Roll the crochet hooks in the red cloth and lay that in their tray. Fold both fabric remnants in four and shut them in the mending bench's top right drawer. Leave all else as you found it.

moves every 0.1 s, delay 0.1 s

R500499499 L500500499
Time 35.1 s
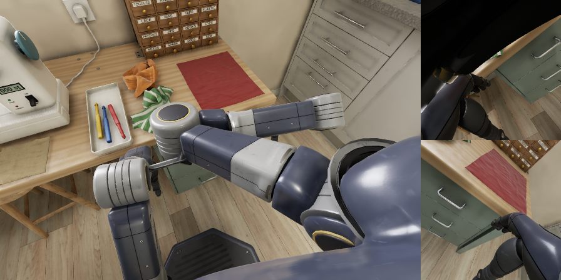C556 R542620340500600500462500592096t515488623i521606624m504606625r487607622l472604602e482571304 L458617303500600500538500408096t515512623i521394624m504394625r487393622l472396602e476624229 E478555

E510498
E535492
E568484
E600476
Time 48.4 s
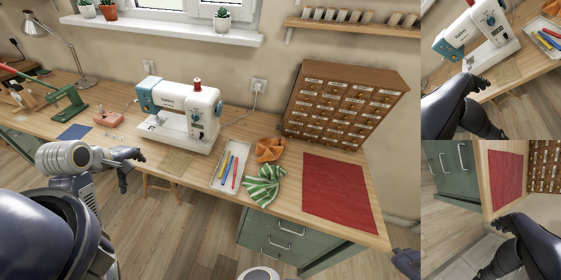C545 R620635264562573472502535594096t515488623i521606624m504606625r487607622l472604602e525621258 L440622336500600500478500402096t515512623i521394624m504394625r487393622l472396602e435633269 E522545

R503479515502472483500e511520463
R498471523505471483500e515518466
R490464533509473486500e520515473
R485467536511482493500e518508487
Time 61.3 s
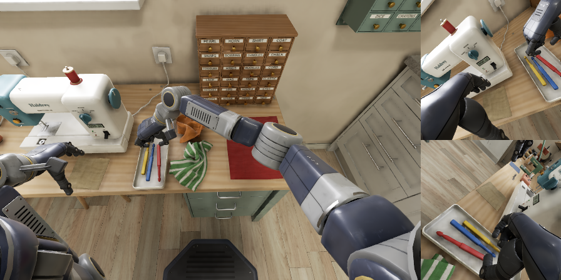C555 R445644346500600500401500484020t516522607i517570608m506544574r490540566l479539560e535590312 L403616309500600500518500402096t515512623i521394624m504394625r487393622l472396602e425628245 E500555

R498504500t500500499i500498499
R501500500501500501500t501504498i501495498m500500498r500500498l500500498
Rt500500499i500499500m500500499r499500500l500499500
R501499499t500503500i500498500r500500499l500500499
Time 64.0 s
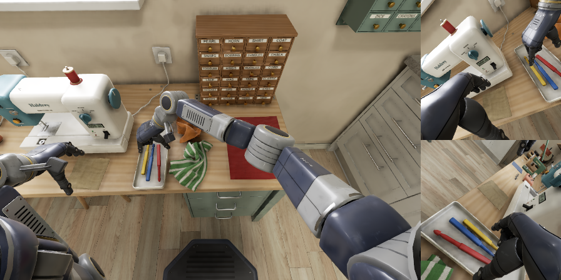C555 R444648346500600500402500482061t515494625i516596627m506544574r490540566l479539559e532590310 L403616309500600500517500402096t515512623i521394624m504394625r487393622l472396602e425628245 E500555

R502504497t500516502i500488501m500500497r500500498l500500498
R503504497t500504500i500500499m500500501r500501500l499500500
R503504497t500505498i500495498m500500501r500500501
R502504497t500502498i500498498l500500501
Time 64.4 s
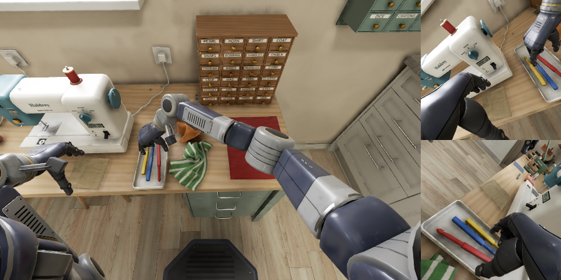C555 R444650346500600500402500482044t515506626i516588627m506544573r490540565l479539559e533592310 L403616309500600500517500402096t515512623i521394624m504394625r487393622l472396602e425628245 E500555

R502504497500499500500t500507499i500492499
R502504498t500511500i500488500
R502504498t500508500i500492500m500500499r500500499l501500499
R503504497t500501500i500498500m500500501r500501500l501500500
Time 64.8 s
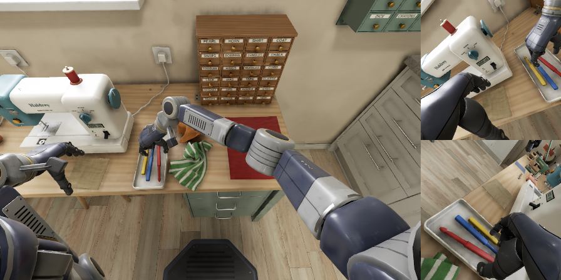C555 R445652345500600500402500481035t515512624i516581625m506544574r490540566l478539560e533593309 L403616309500600500517500402096t515512623i521394624m504394625r487393622l472396602e425628245 E500555

R503503497t500506500i500493500m500500501
R502503498t500509500i500489500
R502503498t500511500i500488500
R502502498t500509500i500495500m500500499
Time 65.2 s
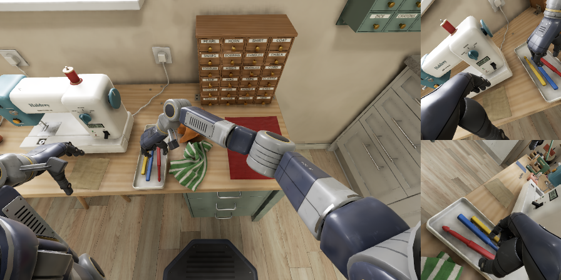C555 R446654344500600500402500481023t515520624i516572626m506544575r490541566l479539560e533594309 L403616309500600500517500402096t515512623i521394624m504394625r487393622l472396602e425628245 E500555

R502501498t500503500i500497500
Rt500501499i500497499
Rt501508498i501489498m500500498r500500498l500500498
Rt499502500i499500500m500500501r500499500l499500500
